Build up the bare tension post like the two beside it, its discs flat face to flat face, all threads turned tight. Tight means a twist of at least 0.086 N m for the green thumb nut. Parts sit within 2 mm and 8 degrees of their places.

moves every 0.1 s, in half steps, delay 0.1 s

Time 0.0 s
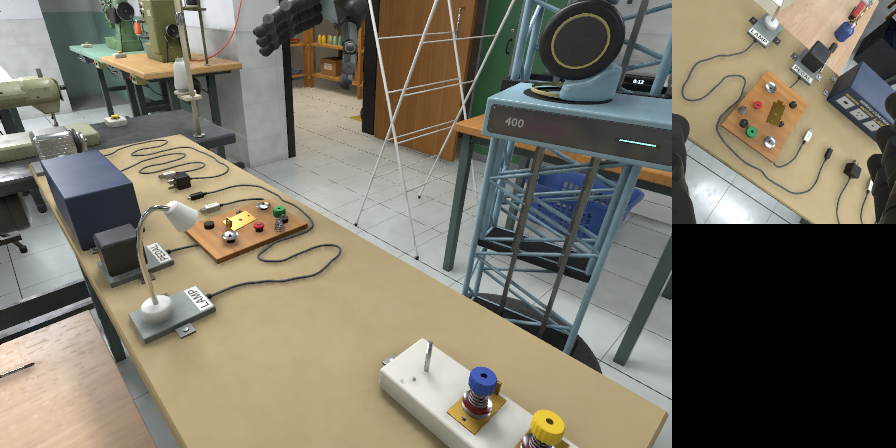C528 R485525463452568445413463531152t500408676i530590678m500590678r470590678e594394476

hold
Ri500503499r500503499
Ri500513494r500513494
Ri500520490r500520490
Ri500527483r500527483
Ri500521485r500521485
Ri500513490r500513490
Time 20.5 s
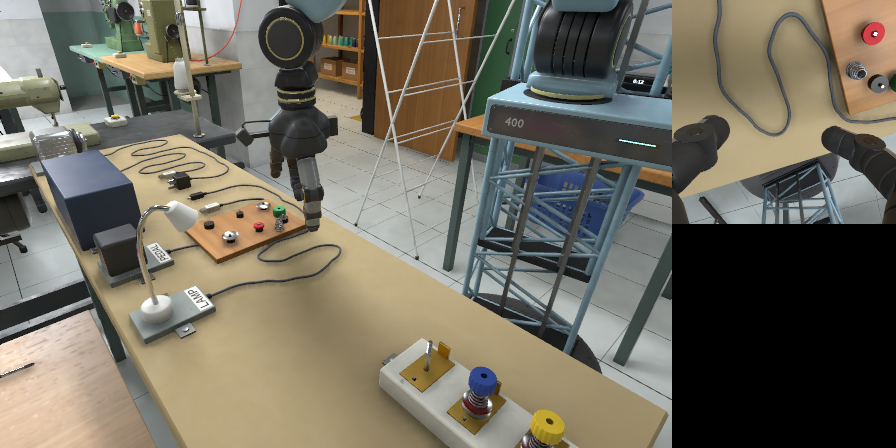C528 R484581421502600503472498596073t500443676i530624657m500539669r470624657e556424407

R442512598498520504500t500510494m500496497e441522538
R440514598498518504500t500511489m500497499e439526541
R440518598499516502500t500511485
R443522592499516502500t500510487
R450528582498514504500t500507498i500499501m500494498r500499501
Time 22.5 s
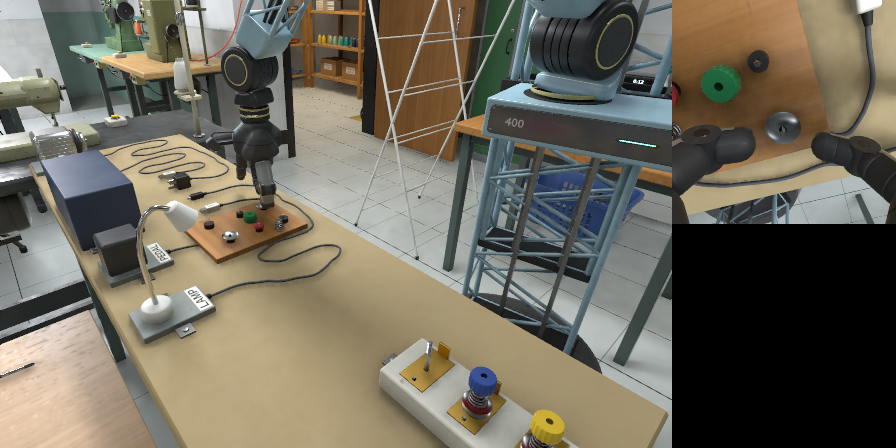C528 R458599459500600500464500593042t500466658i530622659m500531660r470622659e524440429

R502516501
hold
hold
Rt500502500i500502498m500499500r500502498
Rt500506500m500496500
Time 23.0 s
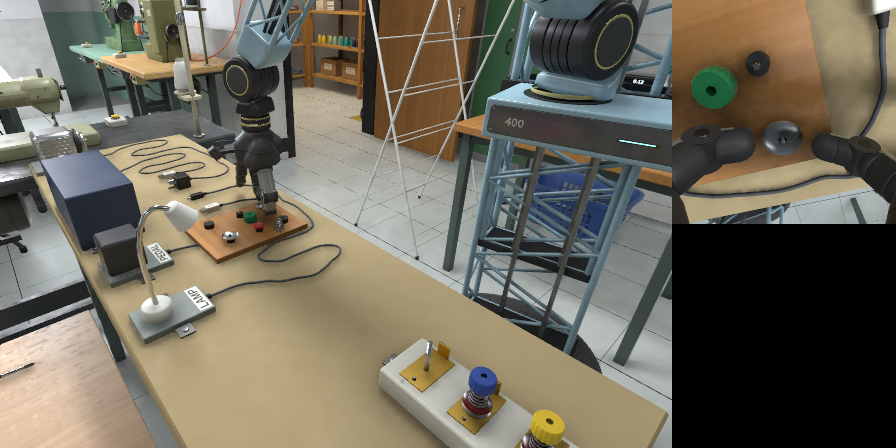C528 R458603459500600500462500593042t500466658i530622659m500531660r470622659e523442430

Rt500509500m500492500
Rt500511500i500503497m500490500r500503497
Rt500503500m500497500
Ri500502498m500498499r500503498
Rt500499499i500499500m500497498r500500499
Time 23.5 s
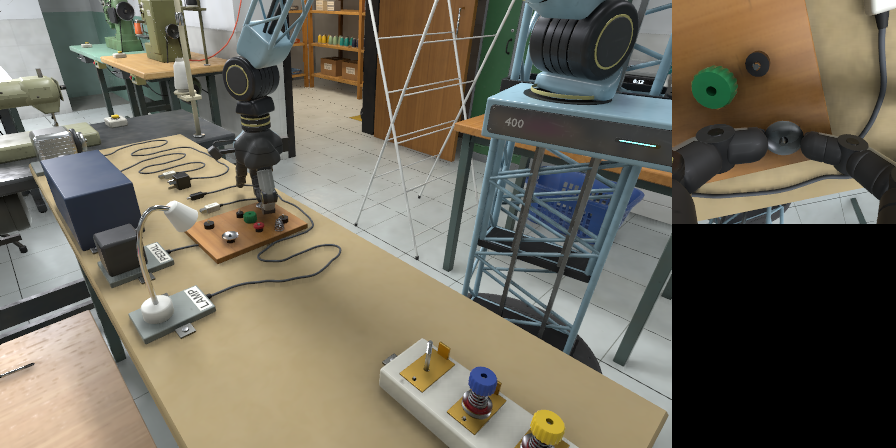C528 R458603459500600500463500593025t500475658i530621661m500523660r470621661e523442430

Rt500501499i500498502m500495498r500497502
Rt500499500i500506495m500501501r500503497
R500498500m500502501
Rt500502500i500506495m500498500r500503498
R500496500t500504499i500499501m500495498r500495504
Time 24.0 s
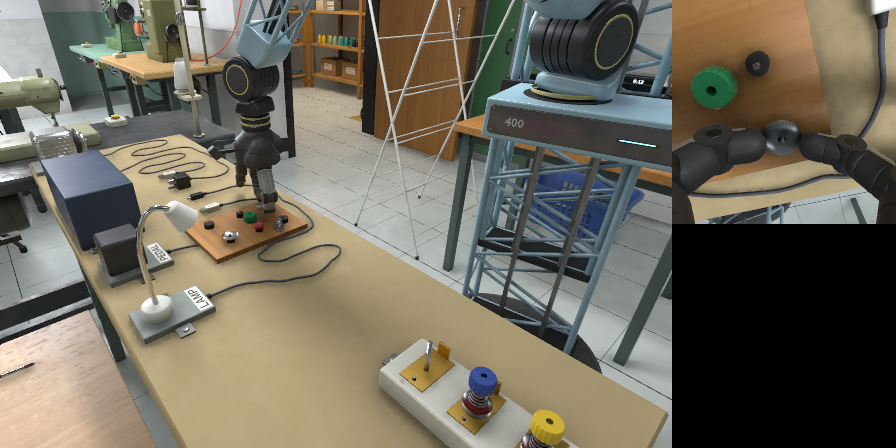C528 R458603460500600500463500593024t500474657i530622660m500522659r470623658e523442430

R500496500t500501500i500501499m500500501r500501500
R500492500t500501500m500499500
R500488500t500503499i500500499m500496499r500501500
R501480498i500497502r500494505
R501476498i500497503m500495498r500493506
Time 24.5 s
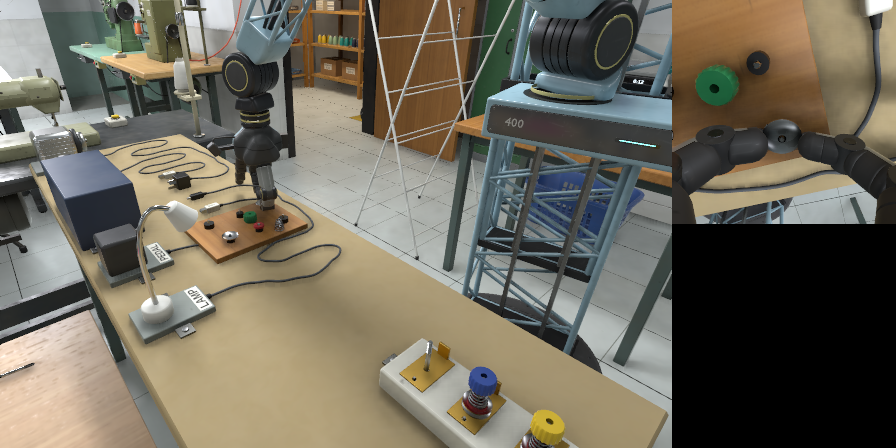C528 R458601460500600500463500593022t500476658i530620661m500521660r470623659e523441430

R500472500t500503499i500499501r500493506
R501470503r500494504
R499478502i500499501r500497502
hold
R501500498r500496502
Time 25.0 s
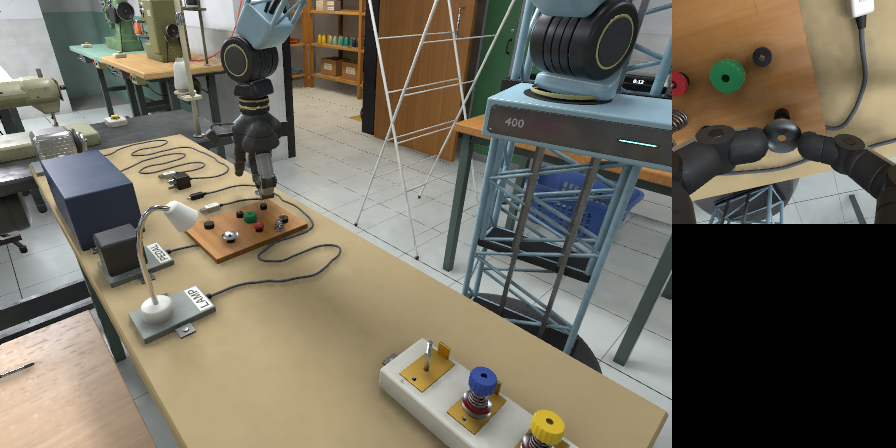C528 R458594460500600500463500593022t500476658i530617664m500521660r470613666e527437430

hold
hold
hold
R505484489500498500500
R515468474500496500500
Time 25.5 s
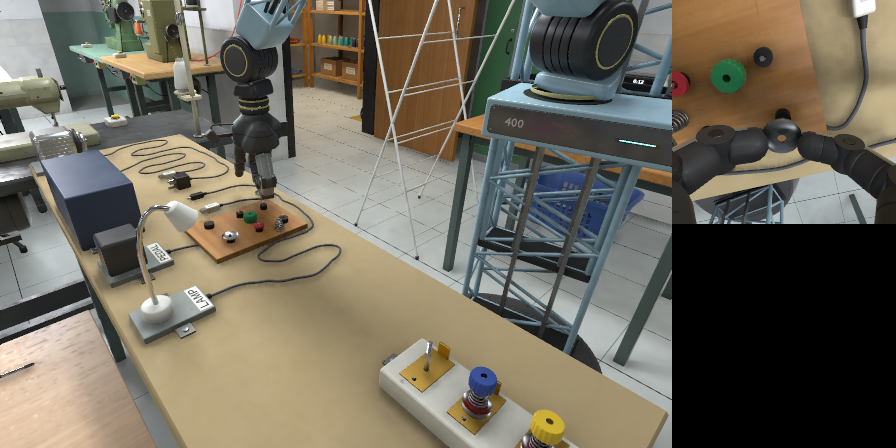C528 R458594459500600500463500593022t500476658i530617664m500521660r470609668e527437429

R528462449500490500500
R537468429500486500500
R545474413500482500500
R550480409501480498500
R552486405501478498500
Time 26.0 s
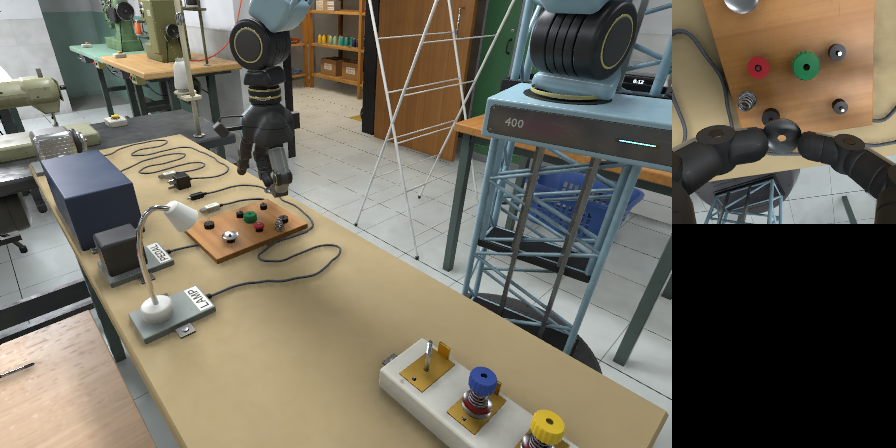C528 R466587445499600500454500589022t500476658i530617664m500521660r470609668e538429424

R550492404498478499500
R550492404498476499500
R552492405499476497500
R550494404500474500500
R552494405500474500500
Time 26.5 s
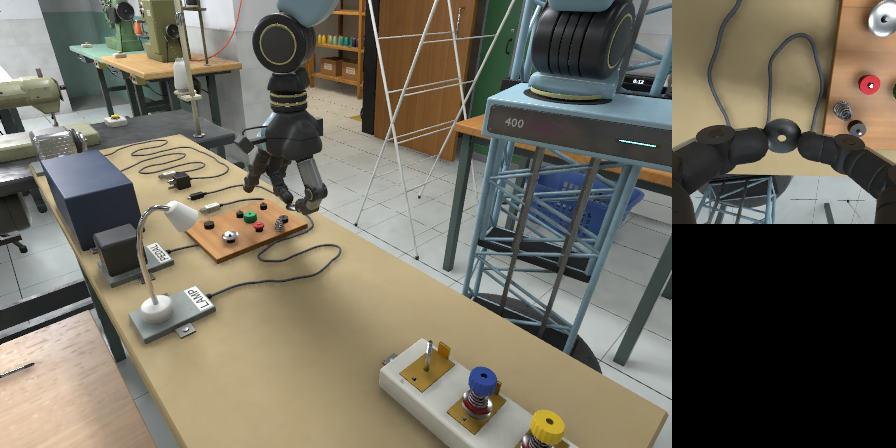C528 R482583418500600500434500576022t500476658i530617664m500521660r470609668e551423415

R552492405498474499500
R552492405499474497500
R552494405501474498500e543496463
R552496405500474500500e544496461
R552494405498474499500
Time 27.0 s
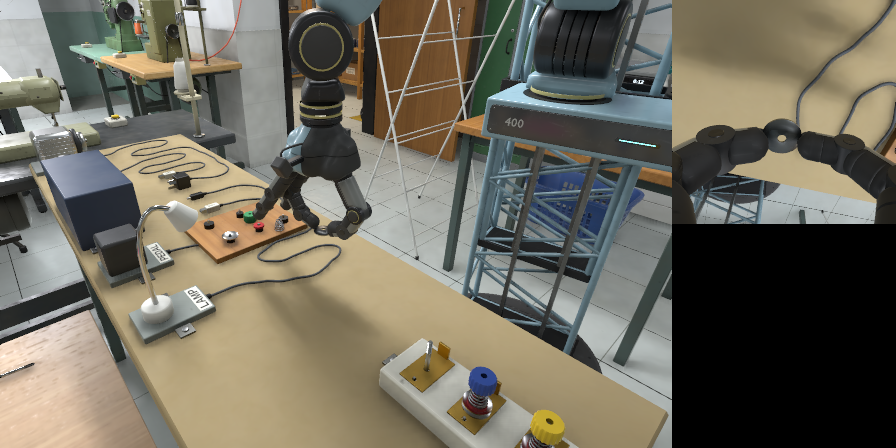C528 R496582393500600501418500558022t500476658i530617664m500521660r470609668e563420407

R551494407498476499500
R550494404498476499500
R551494402500476500500
R550494404500476500500
R552496405498478499500
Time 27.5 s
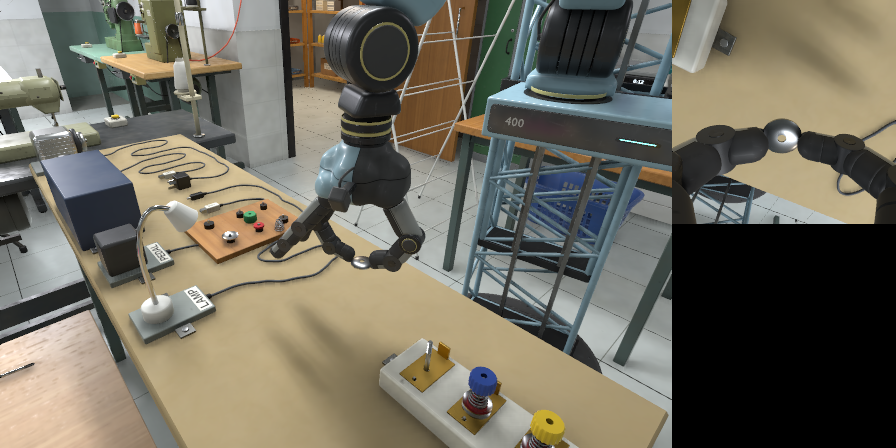C528 R510580369500600500407500538022t500476658i530617664m500521660r470609668e574420399

R551498407498478499500
R551500407500478500500
R549506410500482500500
R542510420498486499500
R529518443498490499500
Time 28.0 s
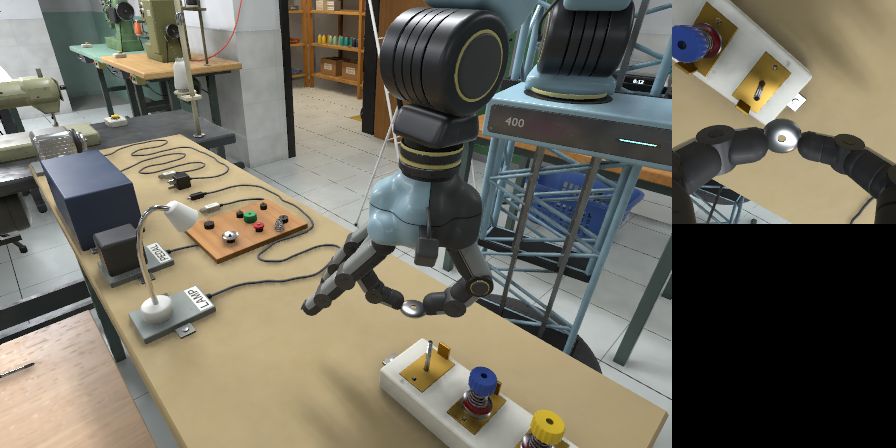C528 R523580347500600501402500521022t500476658i530617664m500521660r470609668e583423390

R519524467
R509520487
R503512499
R500506504
R500504504
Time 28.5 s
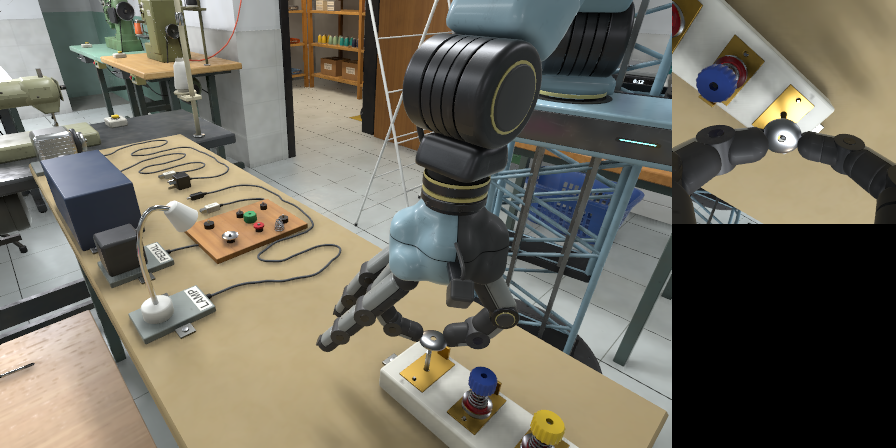C528 R527585339500600500401500517022t500476658i530617664m500521660r470609668e584426385

hold
hold
R500500500500498500500
R500500500
hold
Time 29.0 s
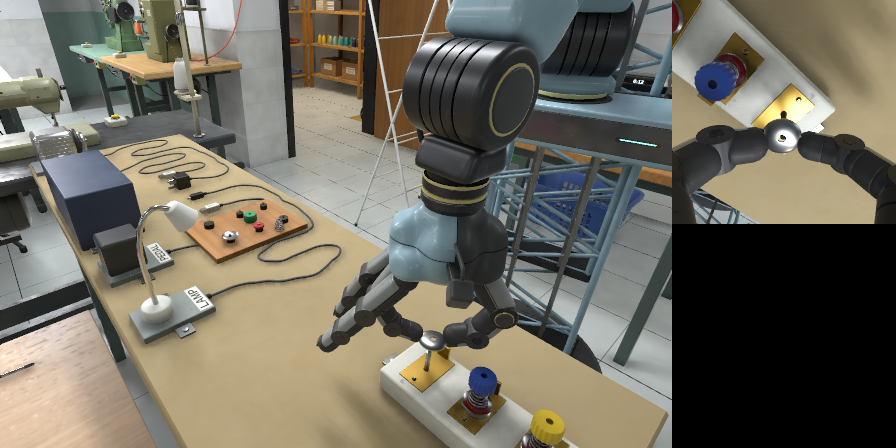C528 R527586339500600500401500516022t500476658i530617664m500521660r470609668e583426385

hold
R498504504
R499508506
R499510506
R500508504
R500508504
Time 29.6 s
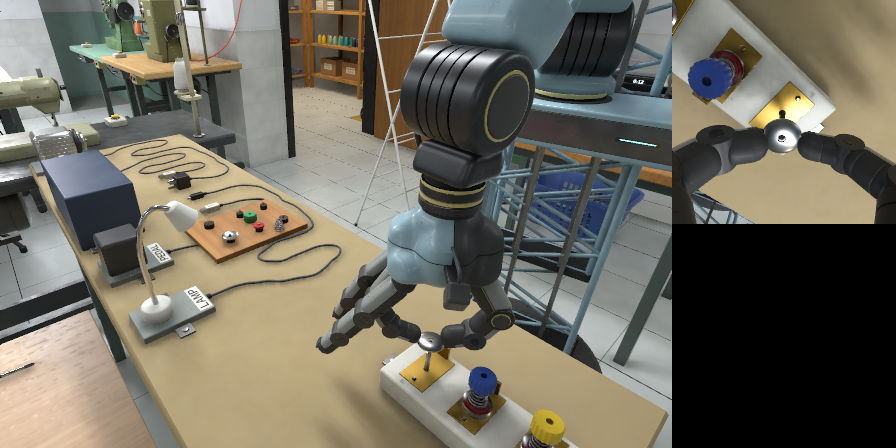C528 R527587340500600500401500516022t500476658i530617664m500521660r470609668e582427385

R501508503
R500506500
R500506500
R500508500
hold
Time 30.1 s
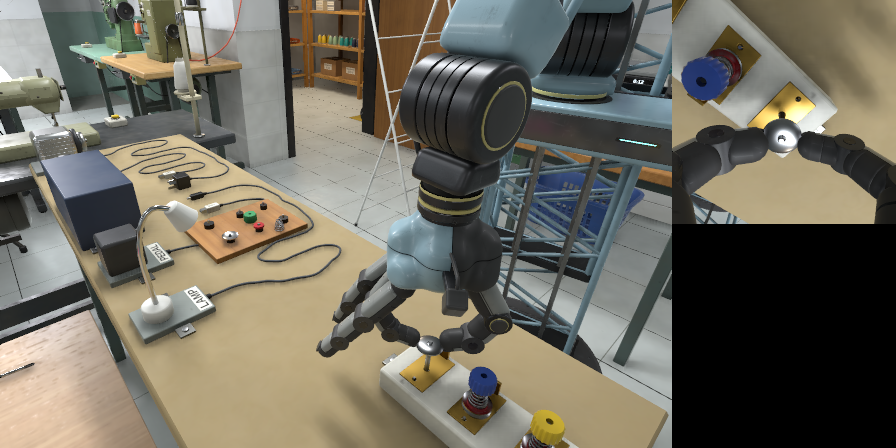C528 R527589340500600500401500516022t500476658i530617664m500521660r470609668e581428384

hold
hold
R500512500
R500526500
R500534500
R500534500
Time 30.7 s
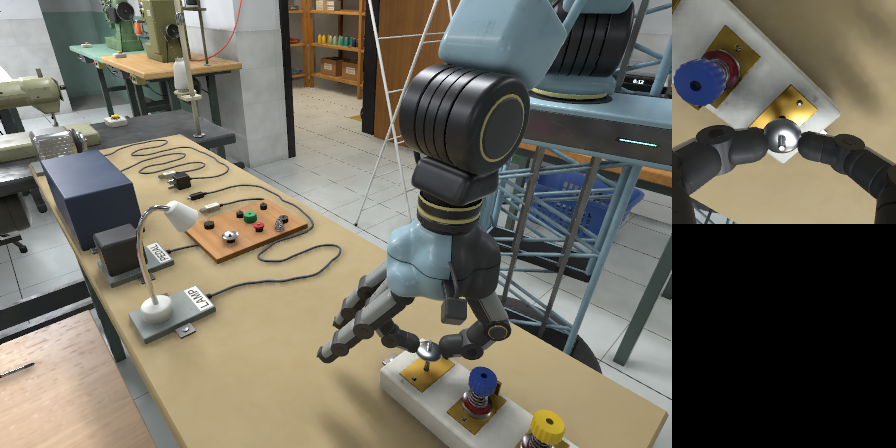C528 R527592340500600500401500516022t500476658i530617664m500521660r470609668e580430383

R500526500
R499520502m500497499
Rt500501500m500499500
R500502500t500499500m500501500
hold
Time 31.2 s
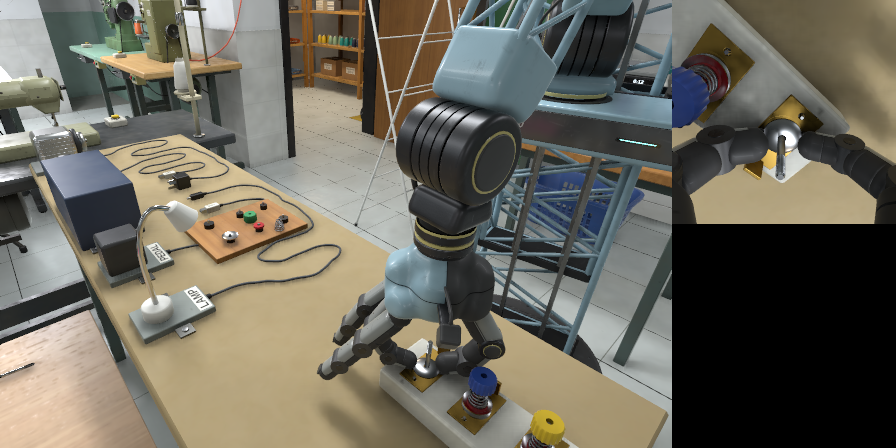C528 R527599340501600500401501516022t500476658i530617664m500521660r470609668e578433380

R500500500t500498500m500501500
Rt500497500i500501499m500503500r500503498
Rt500495500i500503497m500506500r500506496
Rt500495500i500506495m500506500r500510493
Ri500506495r500509493
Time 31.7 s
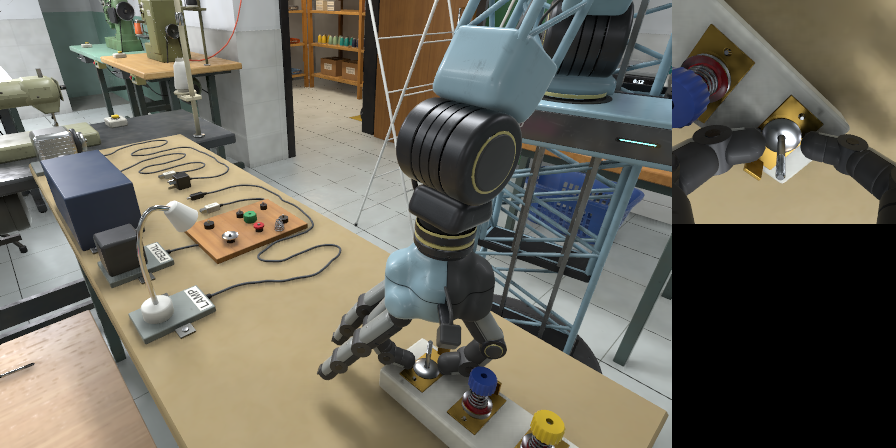C528 R527599340500600500401500516028t500473658i530617663m500524660r470612666e578433380

Ri500505496r500508494
Rr500506496
Rr500504497
Ri500501499
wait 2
R500480500
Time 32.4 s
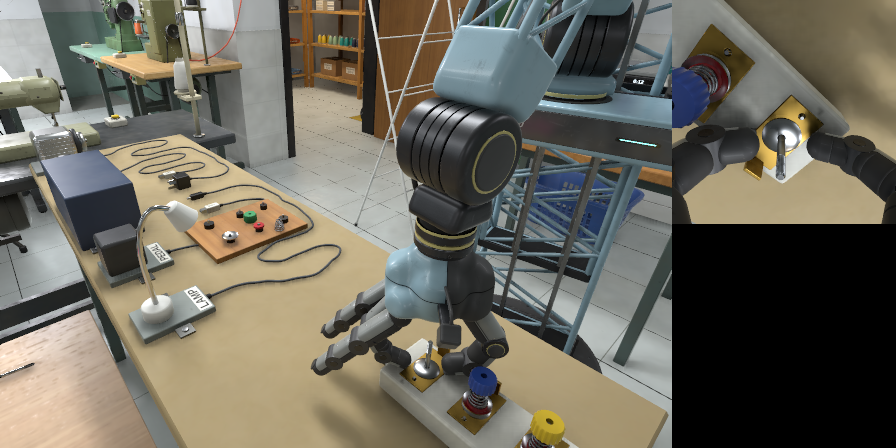C528 R527598340500600500401500516035t500469658i530624658m500528660r470624657e578433380

R499460502
R495438511500502500500
R485430526t500499500m500502500
R464442549500508500500t500497500m500504500
R447464574500512500500
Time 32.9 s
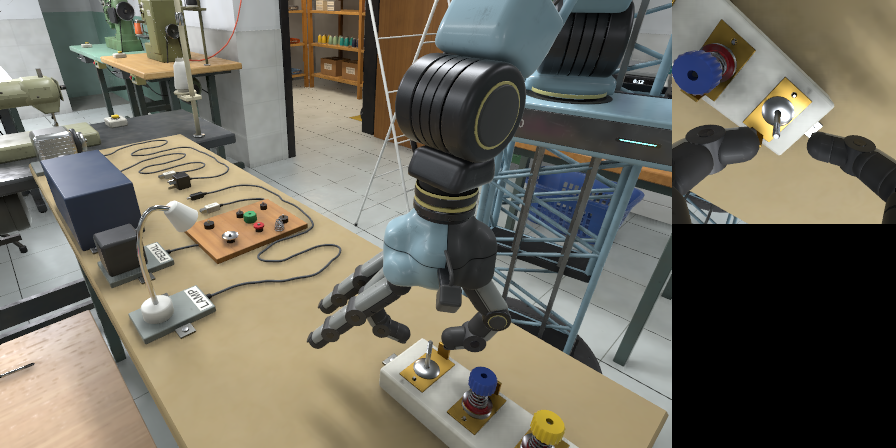C528 R526587343500600500401500517036t500469658i530624657m500528660r470624657e581426386

R437482587500516500500
R435488590502516501500
R436494589502516501500
R435496586500518500500
R432498587501520498500
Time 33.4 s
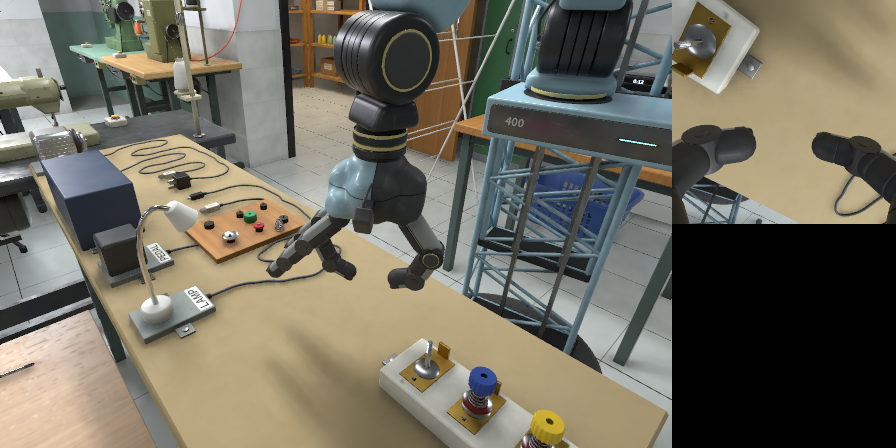C528 R510581364500600500405500530042t500467658i530624657m500532660r470624657e574421397

R430498586501520498500
R429500583502520501500
R428500582502520501500
R426498582500520500500
R423498578499520502500e456516521
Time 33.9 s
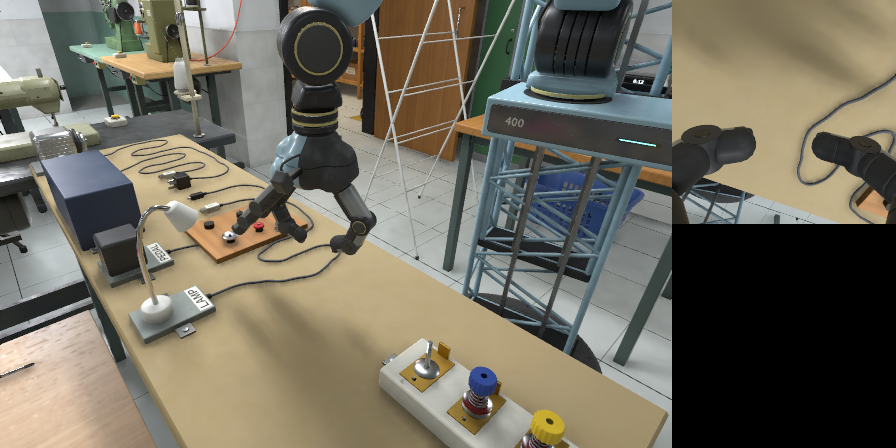C528 R491581385500600500412500547042t500466658i530624657m500532660r470624657e562422404

R423500578499520502500
R422500575502518501500
R420500576502518501500
R419504573500518500500
R418506571499518502500
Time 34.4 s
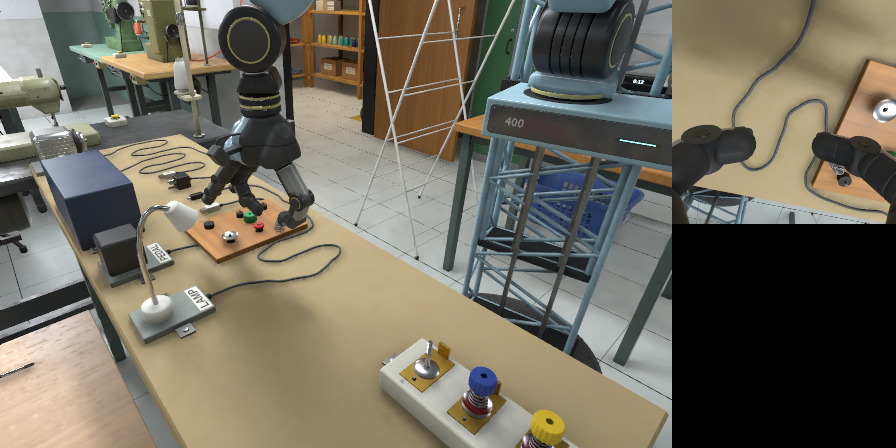C528 R472581403500600500420500560042t500466658i530624657m500532660r470624657e549428409

R418512571500516500500
R423522565502514501500
R435534555501510503500
R462542532
R487542513499502502500
